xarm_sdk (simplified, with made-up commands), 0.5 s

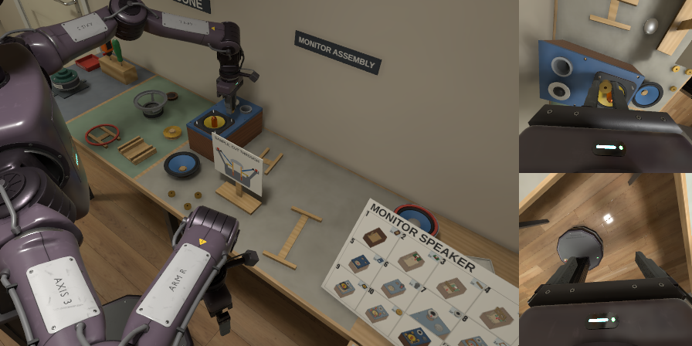R 302 -311 193, 0 0 -100, 0 -100 0, 110. L 630 336 198, -1 0 -100, -77 -64 1, 22. Base. Camera 213 -673 979, 33 62 -71, 89 -45 2
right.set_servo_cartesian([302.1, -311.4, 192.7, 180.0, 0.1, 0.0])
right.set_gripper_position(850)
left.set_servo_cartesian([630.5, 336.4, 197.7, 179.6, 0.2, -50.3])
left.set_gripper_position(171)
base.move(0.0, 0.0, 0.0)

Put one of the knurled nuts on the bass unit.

right.set_servo_cartesian([301.8, -312.2, 192.2, 179.9, 0.2, 0.0])
left.set_servo_cartesian([637.1, 350.5, 166.8, 179.9, -0.2, -50.0])
left.set_gripper_position(102)
base.move(0.1, 0.0, 0.0)
